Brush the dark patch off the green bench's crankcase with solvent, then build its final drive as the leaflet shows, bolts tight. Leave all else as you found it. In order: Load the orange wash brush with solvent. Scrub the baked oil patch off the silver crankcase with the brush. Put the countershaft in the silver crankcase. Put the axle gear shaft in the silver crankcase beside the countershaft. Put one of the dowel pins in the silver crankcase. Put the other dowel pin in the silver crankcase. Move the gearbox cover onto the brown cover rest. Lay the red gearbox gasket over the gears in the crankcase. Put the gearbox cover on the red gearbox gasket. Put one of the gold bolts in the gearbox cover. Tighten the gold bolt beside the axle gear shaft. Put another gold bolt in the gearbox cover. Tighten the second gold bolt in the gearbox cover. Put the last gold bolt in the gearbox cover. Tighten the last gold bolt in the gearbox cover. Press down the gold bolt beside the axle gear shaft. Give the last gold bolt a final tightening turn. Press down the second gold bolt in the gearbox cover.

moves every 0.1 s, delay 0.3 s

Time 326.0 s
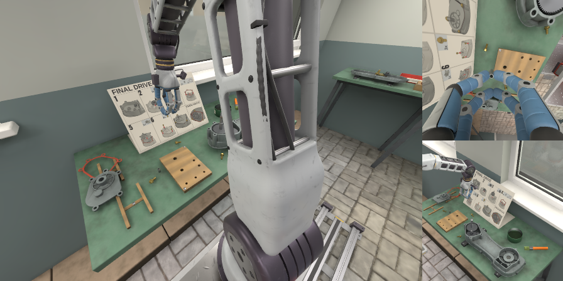C540 R464569379491599489577500436004t519488646i518508647m482506646r482496646e509476306 E461540

R556500519500504499500
R556500518500504499500
R556500518500504499500
R556500518500505499500
R555502517501505499500
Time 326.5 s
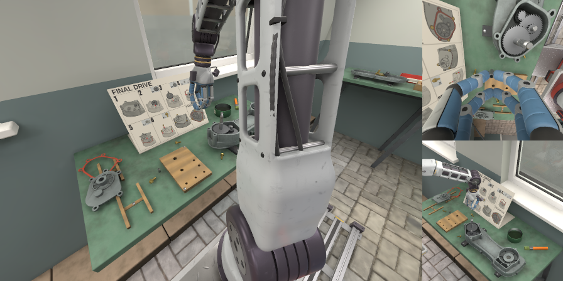C540 R491569388490599491572501431004t519488646i518508647m482506646r482496646e517476308 E461540

R548510515501504499500
R537520512500503500500
R521532507
R508540503500501499500
R501535501
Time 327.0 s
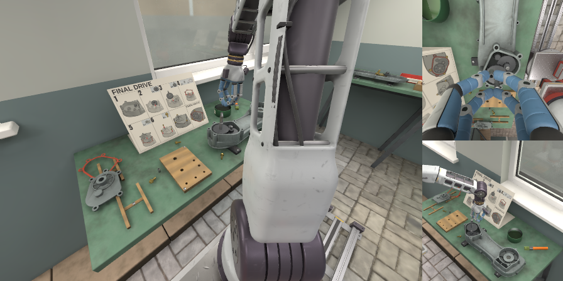C540 R522572398489599492565501424004t519488646i518508647m482506646r482496646e527479316 E461540

R500523500
R499513499
R499508500
hold
hold
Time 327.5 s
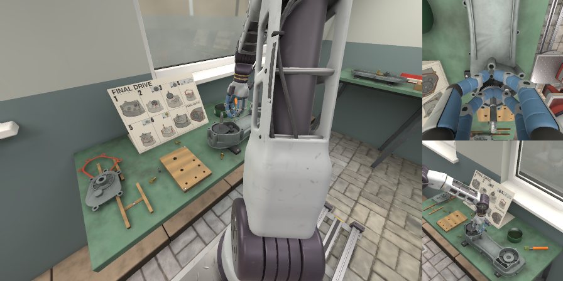C540 R526588399490599492564500424004t519488646i518508647m482506646r482496646e528482322 E461540

hold
R500500500
Ri500480490
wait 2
R500502500
R500504500
R500504501
R500504501
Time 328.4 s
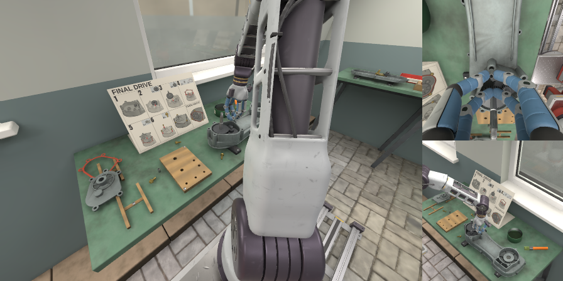C540 R525590399490599492564500424004t519488646i518509647m482506646r482496646e528482323 E461540

R500504500
R499504499
R499503500
R500503500
hold
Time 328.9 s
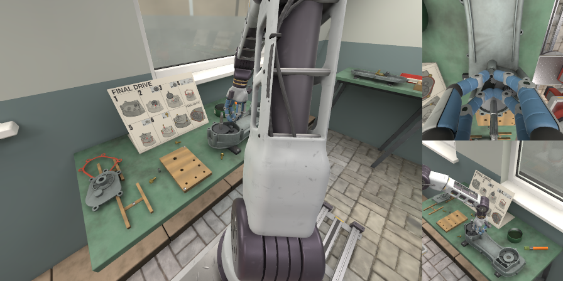C540 R525592399490599492564500424004t519488646i518509647m482506646r482496646e528482324 E461540

hold
hold
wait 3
R500502500t500522488i500469482m500472483r500528482
R500503500t500521489i500471483m500473484r500527483
R500503500t500507497i500489496m500490496r500510496
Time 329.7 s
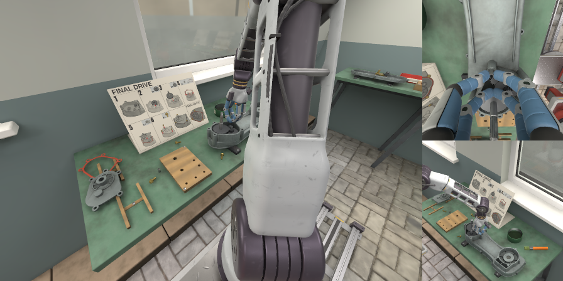C540 R525593399490599492564500424004t519488646i518509647m482506646r482496646e528483324 E461540

Rt500499500i500501500m500501500r500499500
Rt500499500m500501500
Rt500499500i500501500m500501500r500499500
Rt500499500i500501500m500501500r500499500
Rt500497500i500502500m500503500r500498500
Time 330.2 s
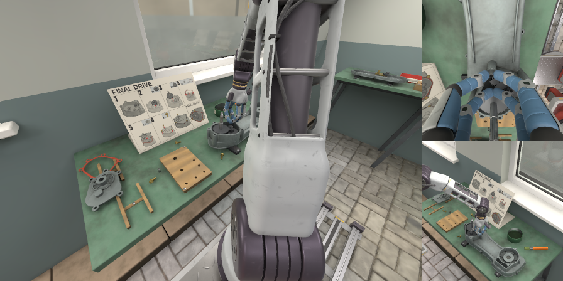C540 R525593399490599492564500424007t519487646i518510647m482507646r482494646e528483324 E461540

Rt500494500i500508499m500507500r500493500
Rt500495500i500506499m500507500r500491500
Rt500498500m500506500r500492500
Rt500501500
Rt500502500r500497500
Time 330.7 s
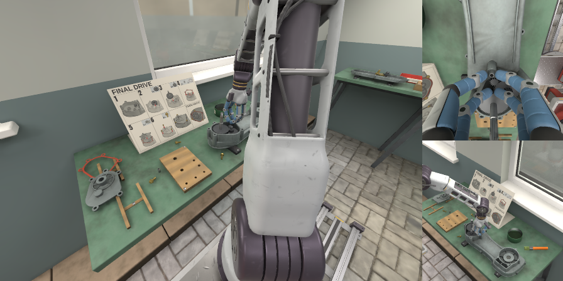C540 R525594399490599492564500424016t519482646i518514647m482512646r482490646e528483324 E461540

R500499500
hold
hold
hold
R500483500t500498500i500502500m500503500r500498500
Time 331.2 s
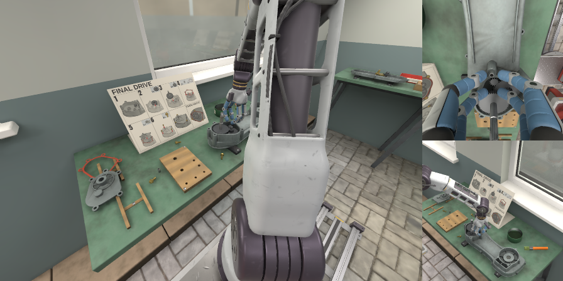C540 R525593399490599492564500424018t519483646i518517646m482516646r482483646e528483324 E461540

R499464500
R498451499500499500500
R495451497
R486459489499498501500
R474473481499496501500
R462487473499495501500
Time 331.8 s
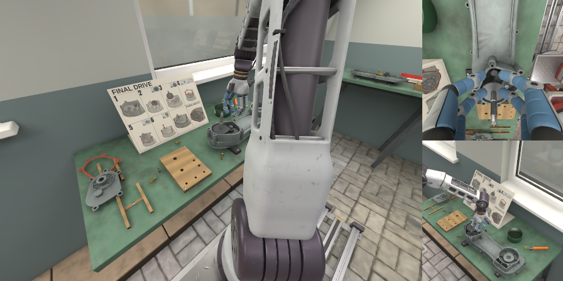C540 R525581399490599492565500424022t519481646i518519646m482519646r482481646e527480319 E461540

R455496468498495501500
R452500466498495501500
R452500466498495501500
R451500465498495502500
R451500465498495502500
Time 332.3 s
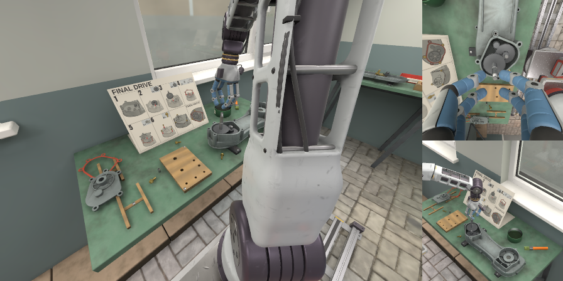C540 R510568388489599490570500429022t519481646i518519646m482519646r482481646e523475306 E461540

R452500465498495502500
R452500466498495502500
R451500466499495502500
R451500466499495501500
R452500466498495502500
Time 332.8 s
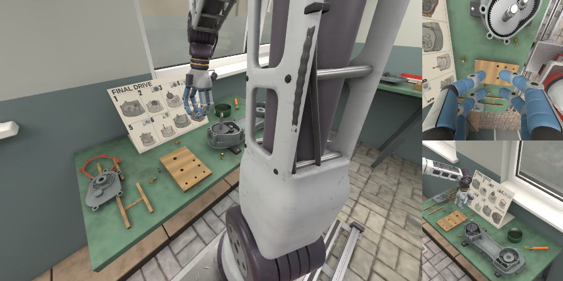C540 R484568369489598486576499436022t519481646i518519646m482519646r482481646e517472295 E461540

R453501466498495502500
R456506469498495502500
R462513473498495502500
R471524479498496501500
R479534485499497501500
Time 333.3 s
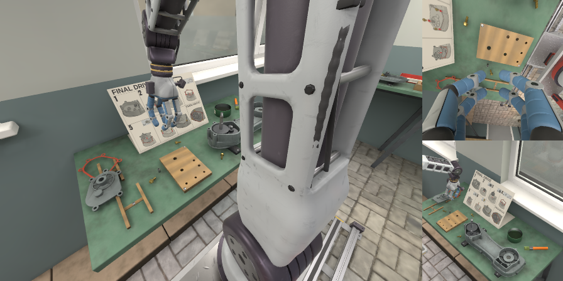C540 R458568351489598483582500443022t519481646i518519646m482519646r482481646e513471289 E461540

R487546493
R495552497500499501500
R499553499500499501500
R500548500500499501500
R500537500
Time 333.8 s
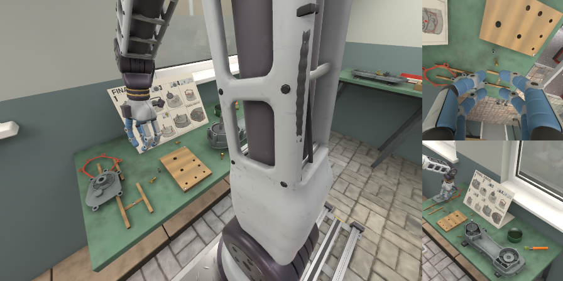C540 R444583340489597480586499449022t519481646i518519646m482519646r482481646e505473294 E461540

R500524500
R500513500
R500508500
R500503500
hold
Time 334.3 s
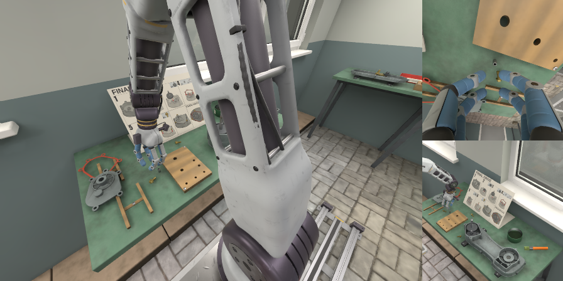C540 R443606340488597479586500450022t519481646i518519646m482519646r482481646e495478304 E461540

hold
hold
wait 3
R502507498t500501500i500499500m500499500r500501500
R504515497t500504498i500494498m500494498r500506498
R503518497t500501500i500499500m500499500r500501500
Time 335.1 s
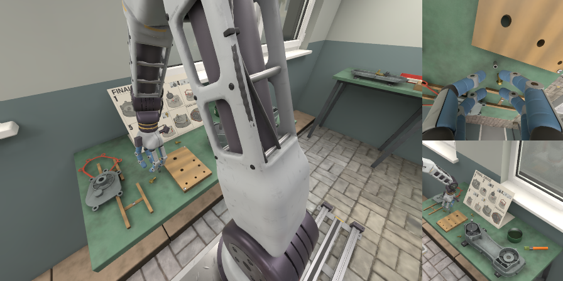C540 R443607340488597480586500450022t519481646i518519646m482519646r482481646e495479305 E461540

R502516499t500501500i500498500m500499500r500502500
R501512499t500505499i500493498m500493498r500507498
R500508500t500499500i500500501m500500501r500500501
R500504500t500504499i500493498m500494498r500506498
Rt500497502i500504502m500504502r500496502
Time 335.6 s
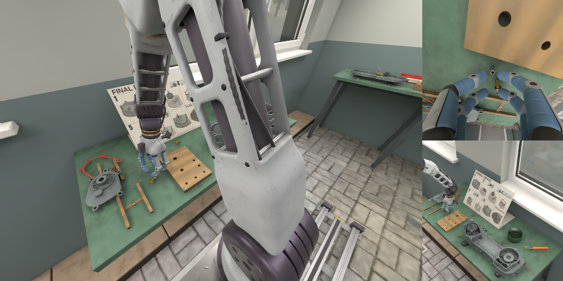C540 R444614339488597479586500450018t519483646i518517646m482517646r482484646e492481308 E461540

Rt500499501m500503501
Rt500500501i500500502m500500502r500500502
Rt500505500i500496500m500496500r500504500
Ri500494500m500495500r500505500
Rt500505500i500494500m500495500r500506500
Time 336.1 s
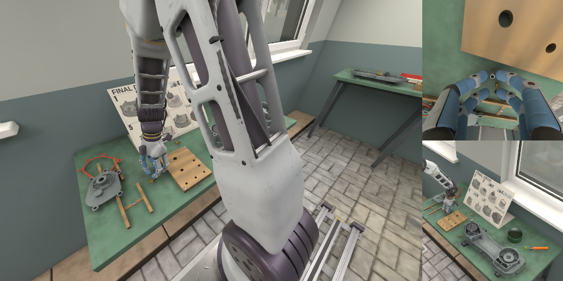C540 R445616339488597480586500450016t519484647i518515647m482516646r482485647e491481309 E461540

Rt500501500i500499500m500496500r500505500
Rm500495500r500506500
Rm500495500r500505500
Rm500495500
Rt500506498i500491497m500494497r500507497
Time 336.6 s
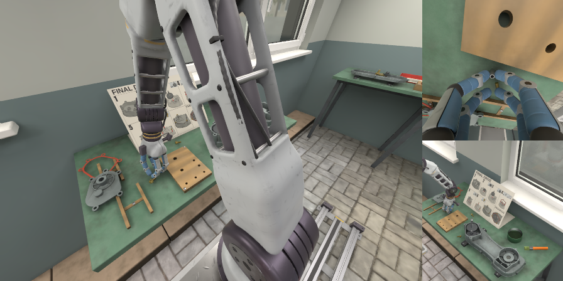C540 R445616339488597480586500450008t519488647i518512648m482510647r482492647e491481309 E461540

Rt500511495i500483493m500487493r500514492
Rt500515493i500478489m500482489r500520488
hold
hold
Rm500482491r500518490
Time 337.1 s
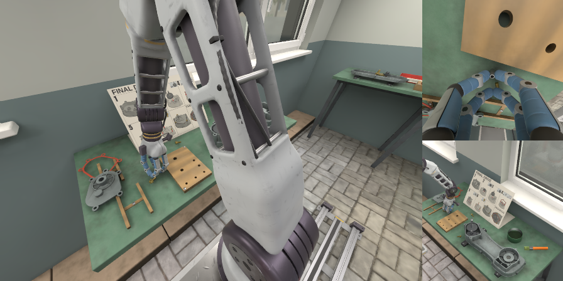C540 R445616339488597480586500450006t519489647i518510647m482507646r482495647e491481309 E461540

R500497500
R500493500
R500488500
R500484500
R500485500
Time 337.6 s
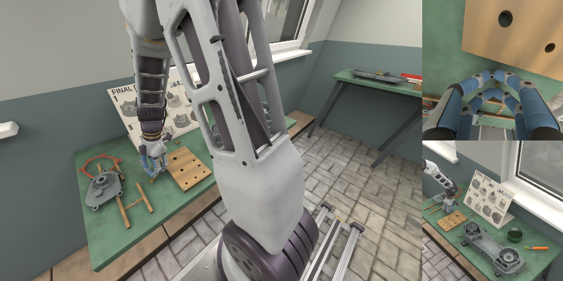C540 R445615339488597480586500450004t519490646i518510646m482506646r482496646e491481308 E461540

R500490500
R500495500
hold
hold
hold
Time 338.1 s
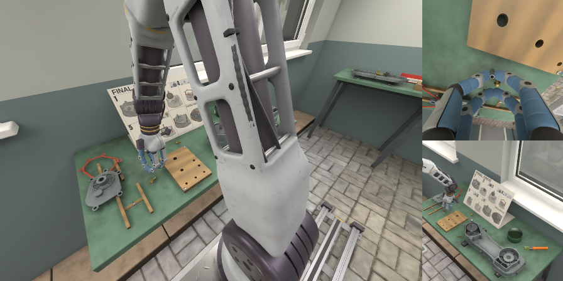C540 R445608339488597480586500450004t519490646i518510646m482506646r482496646e495479305 E461540

R516492515499506500500
R533483531500513500500
R541479538500516500500
R540481537500516500500
R540481537500516500500
R540480536501516500500
